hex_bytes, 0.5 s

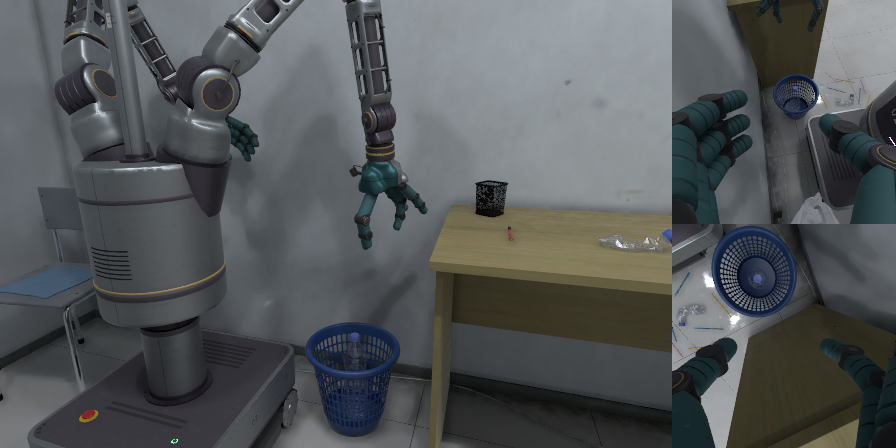R 141 377 1259, 7 99 16, 70 -16 70, 121, tips 0 -84 232, 37 159 211, 0 65 234, -37 164 206. L -366 154 1567, 70 64 -33, -48 8 -87, 100, tips 0 66 232, 37 -63 235, 0 -62 235, -37 -62 235. Camera 1106, -1 27 96, 100 3 0

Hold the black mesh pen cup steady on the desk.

5BE99A60976060040096A8008A6802800800800800721774800800800B5A6A3C738746886E9814800800800800800800800800800800800800
